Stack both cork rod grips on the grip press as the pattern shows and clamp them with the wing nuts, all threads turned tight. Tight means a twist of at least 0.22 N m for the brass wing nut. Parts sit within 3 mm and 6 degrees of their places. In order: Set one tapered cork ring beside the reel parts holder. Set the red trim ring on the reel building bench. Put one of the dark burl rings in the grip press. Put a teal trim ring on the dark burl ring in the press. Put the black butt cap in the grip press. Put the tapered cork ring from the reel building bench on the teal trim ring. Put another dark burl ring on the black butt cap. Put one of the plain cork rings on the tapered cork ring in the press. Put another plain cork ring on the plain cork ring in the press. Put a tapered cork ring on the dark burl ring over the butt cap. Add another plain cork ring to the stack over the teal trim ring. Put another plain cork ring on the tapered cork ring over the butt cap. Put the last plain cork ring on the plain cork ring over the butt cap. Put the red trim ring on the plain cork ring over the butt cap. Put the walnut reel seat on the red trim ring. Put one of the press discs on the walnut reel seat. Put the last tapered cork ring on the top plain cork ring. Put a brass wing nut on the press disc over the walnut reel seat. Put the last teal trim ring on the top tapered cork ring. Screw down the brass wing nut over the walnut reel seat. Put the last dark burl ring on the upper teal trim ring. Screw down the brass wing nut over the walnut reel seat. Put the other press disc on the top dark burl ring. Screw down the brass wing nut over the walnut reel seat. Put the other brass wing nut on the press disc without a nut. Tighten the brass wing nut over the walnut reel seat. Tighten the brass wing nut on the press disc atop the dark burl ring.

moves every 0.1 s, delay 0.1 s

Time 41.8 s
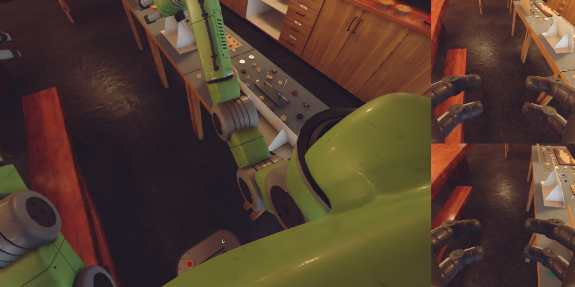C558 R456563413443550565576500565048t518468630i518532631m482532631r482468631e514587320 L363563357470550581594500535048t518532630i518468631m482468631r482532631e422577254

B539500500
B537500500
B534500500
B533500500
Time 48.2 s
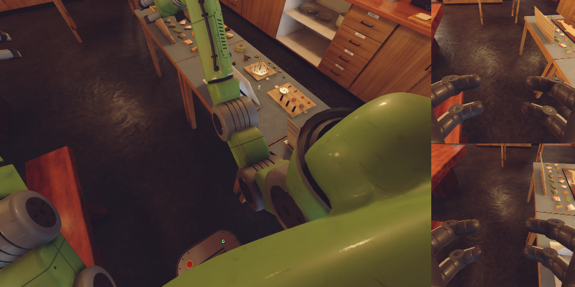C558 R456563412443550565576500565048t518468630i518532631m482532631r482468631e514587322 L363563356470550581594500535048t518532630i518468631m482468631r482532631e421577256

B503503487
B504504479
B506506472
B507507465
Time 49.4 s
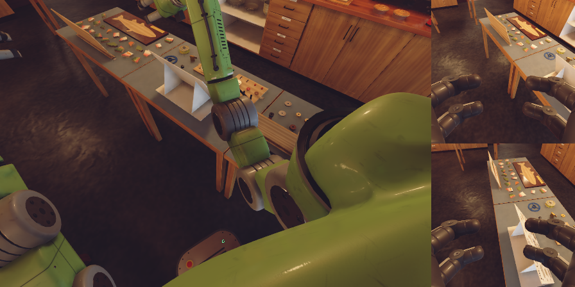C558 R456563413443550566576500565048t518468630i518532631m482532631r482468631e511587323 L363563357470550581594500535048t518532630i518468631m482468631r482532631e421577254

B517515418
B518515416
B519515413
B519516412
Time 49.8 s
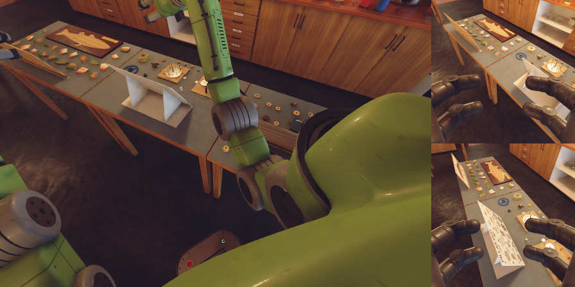C558 R456563413443550566576500565048t518468630i518532631m482532631r482468631e511587323 L363563357470550581594500535048t518532630i518468631m482468631r482532631e421577254

B519516410
B519516410
B519516410
B519516411
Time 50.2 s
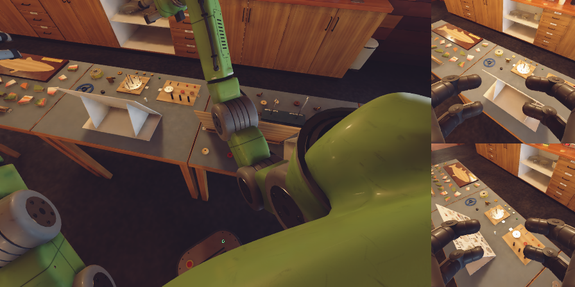C558 R456563413443550565576500566048t518468630i518532631m482532631r482468631e512587322 L363563357470550581594500535048t518532630i518468631m482468631r482532631e421577254

B519516412
B519515413
B518515415
B517515419
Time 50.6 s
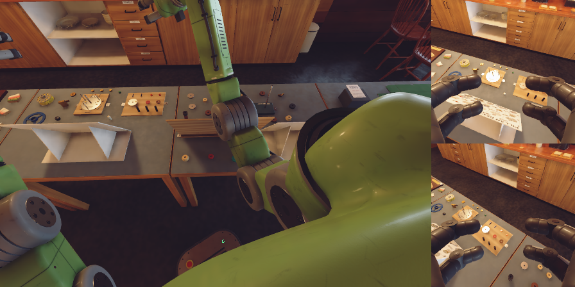C558 R456563413443550565576500566048t518468630i518532631m482532631r482468631e511587322 L363563357470550581594500535048t518532630i518468631m482468631r482532631e421577254

B516514423
B516513426
B515513430
B514512435
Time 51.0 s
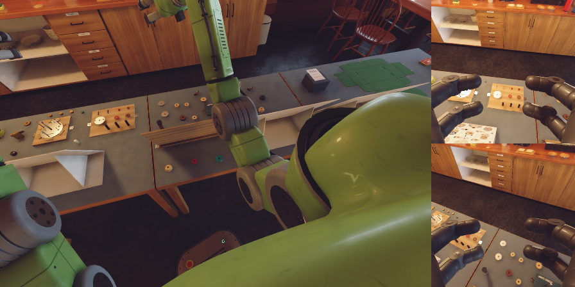C558 R456563413443550565576500566048t518468630i518532631m482532631r482468631e512587322 L363563357469550581594500535048t518532630i518468631m482468631r482532631e421577254

B512511441
B511510446
B510509452
B509508459
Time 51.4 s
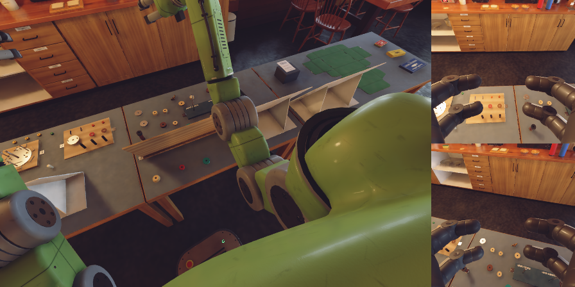C558 R456563413443550565576500566048t518468630i518532631m482532631r482468631e512587322 L363563357469550581594500535048t518532630i518468631m482468631r482532631e421577255

B507506465
B505505472
B504504479
B503503486
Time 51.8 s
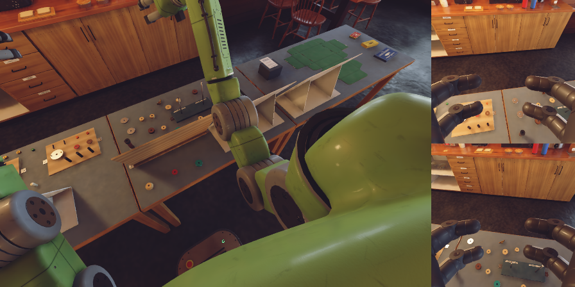C558 R456563413443550565576500566048t518468630i518532631m482532631r482468631e513587322 L363563357469550581594500535048t518532630i518468631m482468631r482532631e421577256

hold
hold
hold
hold
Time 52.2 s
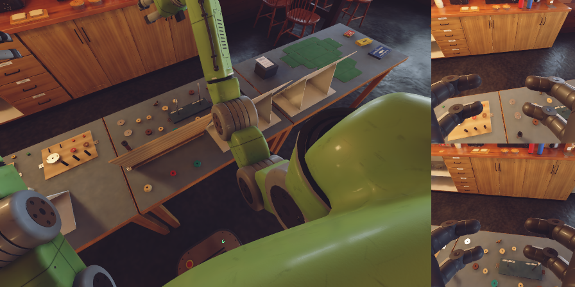C558 R456563413443550565576500565048t518468630i518532631m482532631r482468631e513587322 L363563357469550581594500535048t518532630i518468631m482468631r482532631e421577256

hold
hold
R501500499 L501500499
R501504499e499504501 L501504499e499504501
R501509498e499510501 L501509498e499510501
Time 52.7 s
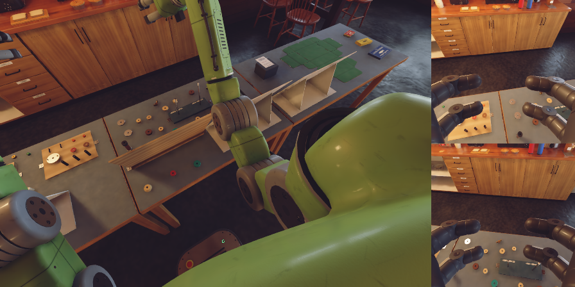C558 R456563413443550565576500565048t518468630i518532631m482532631r482468631e513587322 L363563357470550581594500535048t518532630i518468631m482468631r482532631e421577257

R501516498e499516501 L501516498e499517502
R500521499e499521501 L500521499e499521501
R500526499e500525500 L500526499e500524501
R500527499e500526500 L501527499e500526501
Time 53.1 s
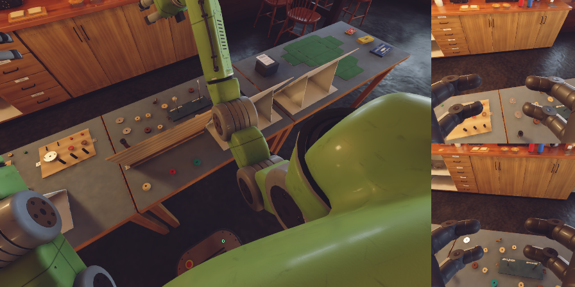C558 R456563413443550566576500565048t518468630i518532631m482532631r482468631e513587322 L363564357470550581594500535048t518532630i518468631m482468631r482532631e421577257

R501526499e500525500 L501525499e500526501
R501523499e500523501 L501522499e499523501
R501521498e499522501 L501521498e499521501
R501521498e499522501 L501522498e499522501
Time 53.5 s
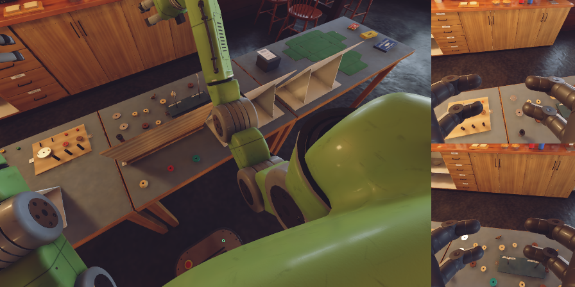C558 R456565413443550565576500565048t518468630i518532631m482532631r482468631e513588322 L363565357469550581594500535048t518532630i518468631m482468631r482532631e421578256

R501522499e499522501 L501522499e499523502
R501522499e499522501 L500522499e499522502
R501521499e499522501 L501521499e499521501
R500520499e499521501 L501520499e499521501
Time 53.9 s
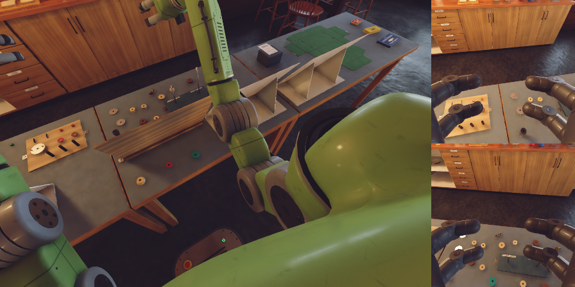C558 R456565413443550566576500565048t518468630i518532631m482532631r482468631e513588322 L363565357470550581594500535048t518532630i518468631m482468631r482532631e421578256

R500519499e499520501 L501520499e499521502
R501520498e499521501 L501520498e499521501
R501521498e500522501 L501521498e499521501
R501520499e499521501 L500520499e499521502
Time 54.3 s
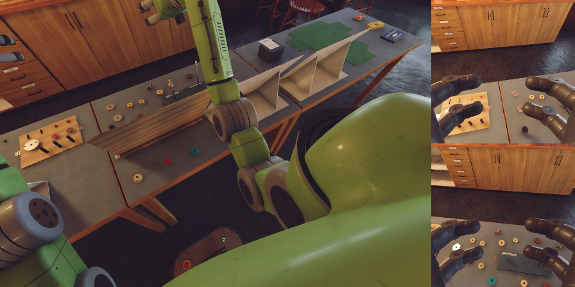C558 R456564413443550566576500565048t518468630i518532631m482532631r482468631e513588322 L363565357470550581594500535048t518532630i518468631m482468631r482532631e421578256

R500519499e499519501 L500519499e499520502
R501516499e499517502 L501515499e499517502
R501511499e498513503 L501510499e498513503
L501504499
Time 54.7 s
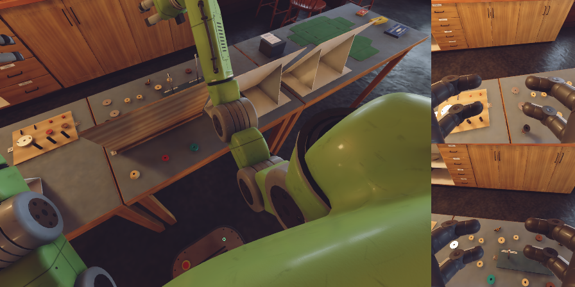C558 R456564413443550565576500565048t518468630i518532631m482532631r482468631e513588322 L363565357469550581594500535048t518532630i518468631m482468631r482532631e421578256

hold
hold
hold
hold
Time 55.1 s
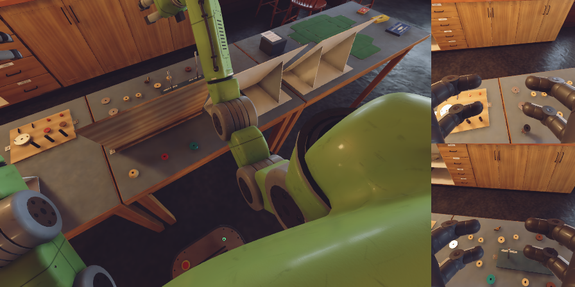C558 R456563413443550565576500565048t518468630i518532631m482532631r482468631e513588323 L363564357470550581594500535048t518532630i518468631m482468631r482532631e421578257

R504500494500496500500t500499503i500502503m500502503r500498503 L503500493500501500500t500502502i500498502m500498502r500502502
R509500489500491500500 L506502487500502500500t500502503e501508493
R517500481500486500500t500499502 L510512480500504500500
R525503475500482500500 L513524475500507500500
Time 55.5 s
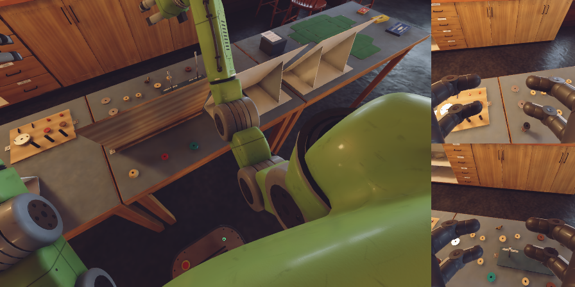C558 R457563411440550562572500570051t518467633i518534633m482534633r482466633e515588322 L364564355470550581594500534051t518533632i518466632m482466632r482534632e421579255

R536506467500478500500 L515534471500510500500
R545512461500477500500 L517541469500512500500
R553516458499481500500 L518545469500514500500
R557519460499485500500 L519546470499516500500
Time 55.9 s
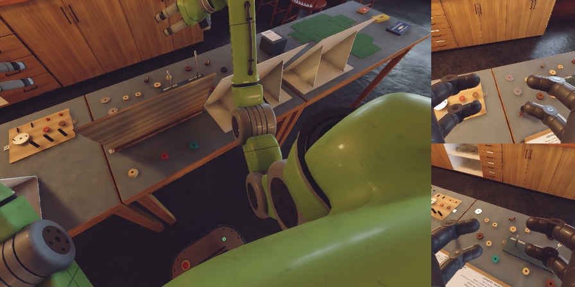C558 R470565398425549544550499586052t518466633i518534633m482534633r482466633e527591320 L370575344480550585597500523052t518534633i518466633m482466633r482534633e425589245

R559520463499490500500 L519546472499518499500
R560520465499492499500 L519547473499519499500
R561520467 L520547475500520499500
R561522469499497499500 L521547476500520499500
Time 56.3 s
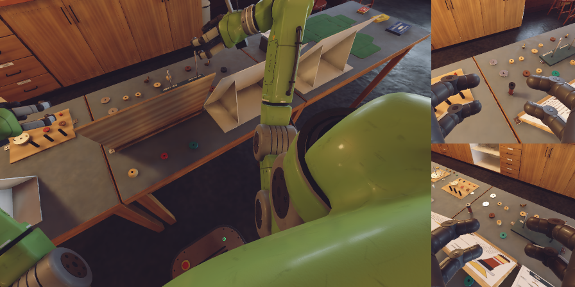C558 R493573383419549533537499593052t518466633i518534633m482534633r482466633e540597309 L378594333500550587600500500052t518534633i518466633m482466633r482534633e429600235

R558529470 L522547477500520499500
R553537471 L522548477499521500500
R541549473 L523548479499521500500
R526558475499498500500 L524548481500520499500
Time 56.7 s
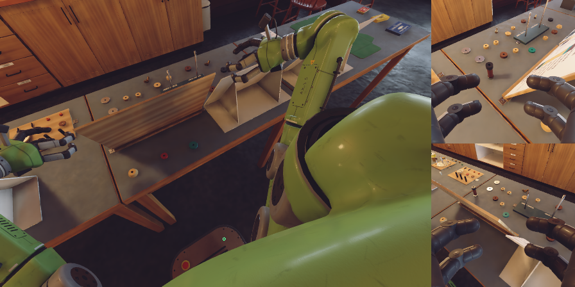C558 R516584371419549531535499594052t518466633i518534633m482534633r482466633e547603296 L387613324524550583596500473052t518534633i518466633m482466633r482534633e432606230

R503564480499492500500 L526547483500519499500
R482564484499485499500 L527547485499518500500
R465561488499481499500 L530547489499518500500
R457556491499480499500 L532546494500516499500
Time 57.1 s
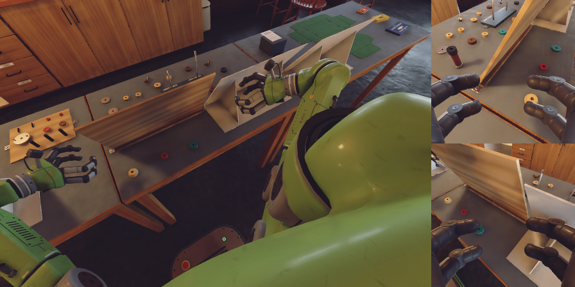C558 R519608363416549523526499597052t518466633i518534633m482534633r482466633e545612285 L398632317545550574586500448052t518534633i518466633m482466633r482534633e434611229

R453552492499482499500 L535543499500515499500
R451549491500484500500 L536539504500513500500
R448547489500486500500 L533530510500510500500
R446544488500487500500 L528522512500507500500
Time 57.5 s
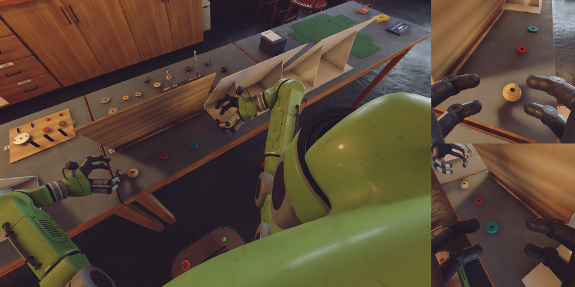C558 R501630358413550500500500600052t518466633i518534633m482534633r482466633e541620285 L412650316560550563573500431052t518534633i518466633m482466633r482534633e436616229

R448539487500488500500 L519513511500504500500
R453534487500489500500 L513508508
R463529488501488500500 L506502504500501500500
R474525489501488500500
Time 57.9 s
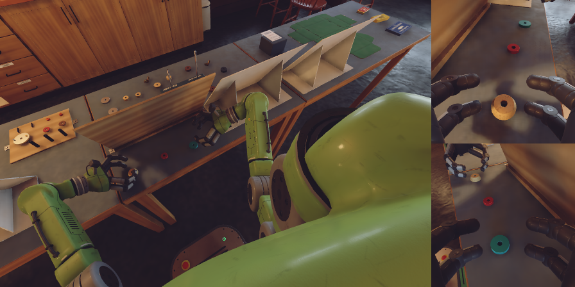C558 R479647353415550484481501598052t518466633i518534633m482534633r482466633e536625286 L421657321564550559568500426052t518534633i518466633m482466633r482534633e437618231

R487520493
R496515497500497500500
R500508498 L501499499
hold
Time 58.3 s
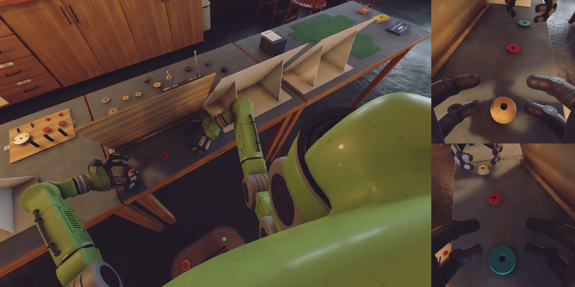C558 R472656350417550474470500595052t518466633i518534633m482534633r482466633e534627289 L422657321564550558567499426052t518534633i518466633m482466633r482534633e437618231

hold
hold
hold
R500499500
R500499501 L500500500
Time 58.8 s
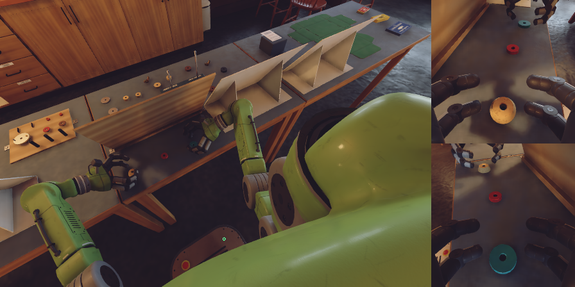C558 R472657350417550474470500595052t518466633i518534633m482534633r482466633e534627289 L422657321564550558567499426052t518534633i518466633m482466633r482534633e437618231

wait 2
L500499499
hold
R501501499t500504498i500497497m500497497r500503497 L500501499t500496498i500503498m500503498r500497498
R503508498t500509498i500492497m500492497r500508497 L501508499t500491498i500509498m500509498r500491498
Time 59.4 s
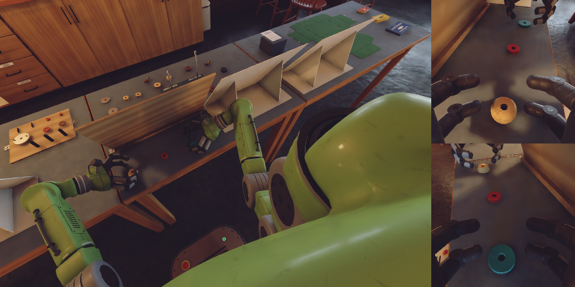C558 R472657350417550474470500595052t518466633i518534633m482534633r482466633e534627290 L422657321564550558567499426052t518534633i518466633m482466633r482534633e437618231

R504515498t500512498i500488498m500488498r500512498 L502514499t500488498i500512498m500512498r500488498
R503513498t500508499i500489499m500489499r500511499 L502511499i500511499m500511499r500489499
R501505499t500508500i500489500m500489500r500511500 L501505499t500492499i500506499m500506499r500494499
Rt500504500i500495500m500500499r500501500 Li500505500m500505500r500495500
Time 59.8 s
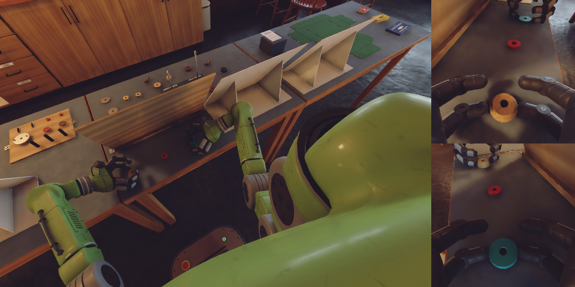C558 R473660350417550474470500595030t518477631i518524631m482525631r482474631e534628290 L422660321564550558567500426030t518523631i518476631m482475631r482524631e437620232

Rt500501500i500496500m500501499 Lt500499500i500504500m500501500r500495500
Rt500499500 Li500504500r500499500
Rt500501500 Lt500499500
Rt500503500 Lt500501499i500502499m500504499r500496498
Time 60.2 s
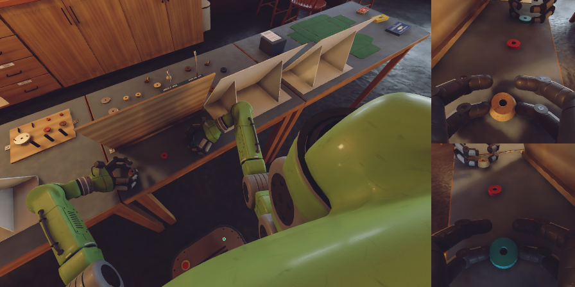C558 R473661350417550474470500595021t518480631i518518631m482525631r482475631e534628290 L422660322564550558567500426022t518519631i518481631m482477631r482523631e436620232

Rt500500499i500497499m500497499r500504499 Lt500499498i500505497m500507497r500492497
Rt500501498i500494497m500493498r500507498 Lt500498497i500507496m500510496r500490496
Rt500502498i500492496m500491497r500510497 L501503499t500497498
R501500499 L500499498
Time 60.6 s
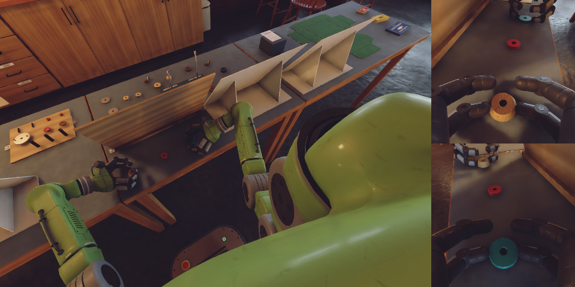C558 R473661350417550474470500595018t518481630i518515630m482525630r482475630e534628290 L422660322564550558567500426017t518518629i518486628m482477630r482523631e436620232

R502494499500500500500i500495498m500491497r500510496 L498494497499499500500i500501500
R506484500500501500500t500501499 L493488495500497500500
R511474501501503500500i500499500 L489483493500495500500
R521466501501506500500r500509497 L482480492500493500500
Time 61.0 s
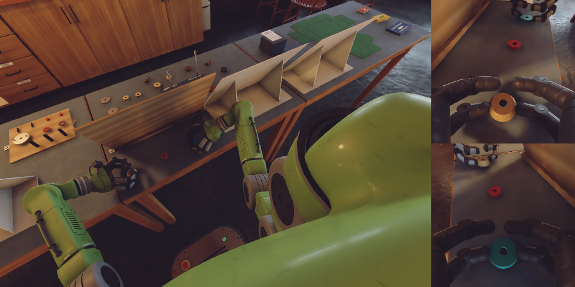C558 R474658349417550474471501596008t518484629i518509627m482524630r482476630e535627289 L421658320563550559569500427011t518516628i518489627m482477630r482523631e437619230

R530462503500508501500 L475479494500491500500
R537460505500510501500 L465480500501487500500
R540460507499511500500 L458484506500484500500
R542459507499512500500 L456490512500482500500
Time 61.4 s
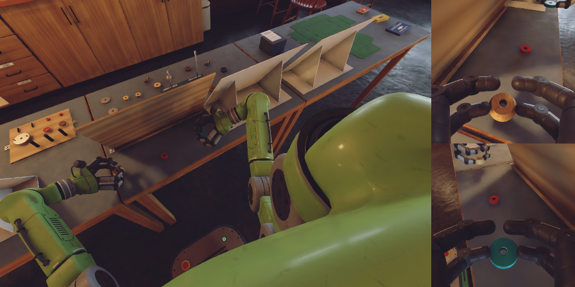C558 R485643352415550484482499598008t518485628i518508627m482524630r482476630e537623285 L410650319555550567578500437011t518516628i518489627m482477630r482523631e436617229

R543460507500514500500 L457495517500480500500
R543460506500515500500 L460499520500479501500
R541458506500516500500 L463501522500479501500
R539456508499516500500e507487499 L466504524501478501500
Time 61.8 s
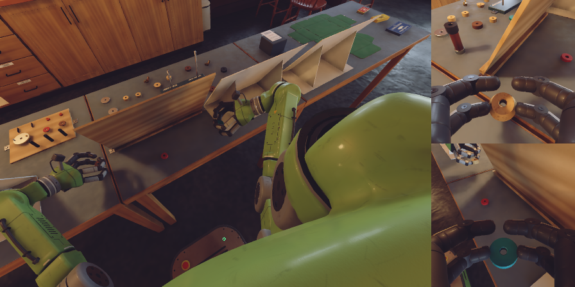C558 R502627355414550501501500600008t518485628i518508627m482524630r482477630e541617282 L392648326536550579591499459011t518516628i518489627m482477630r482523631e432617231

R534454510500515500500e509492507 L468506526500478501500e501504502
R526450513500513500500 L470508529500478501500
R518447516500511500500 L471508532500479501500
R506447517500508500500 L472511535500479501500
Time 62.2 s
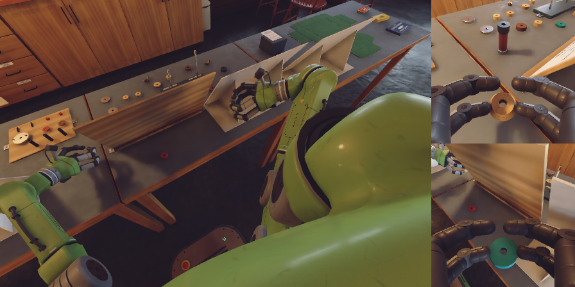C558 R516607360416550520523500597008t518485628i518508627m482524630r482476630e544611284 L378649337511550586599499487011t518516628i518489627m482477630r482522631e430617234

R494447518500506500500 L473512537500479501500
R480450520500505501500 L476513538500481501500
R471456522501505501500 L480512536501483501500
R463465525501506500500 L485511532501487501500
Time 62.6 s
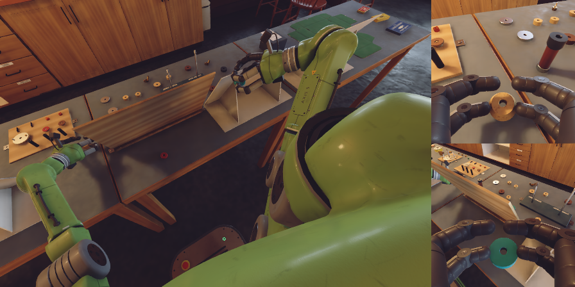C558 R514586368418550527532501595008t518485628i518508627m482524630r482477630e546602293 L366654352488551585599499514011t518516628i518489627m482477630r482522631e427616243

R459471527501508500500 L490509527500491501500
R456477529501510501500 L493506520500494501500
R455482531501512501500 L496504514500496501500
R454484532501512500500 L498503507
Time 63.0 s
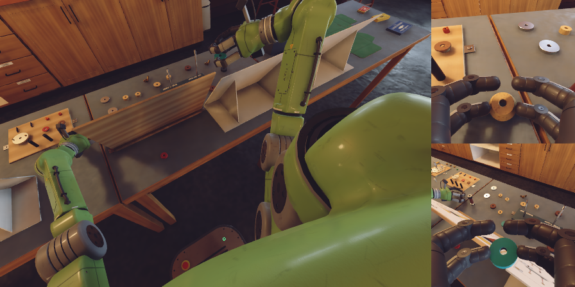C558 R496573381422551536543501590008t518484628i518508627m482524630r482477630e540596305 L360658364476550583596499529011t518516628i518489627m482477630r482522631e423614253

R454485532501511500500
R454486532501510501500
R454488533502509501500 L501499499
R453488533502508500500
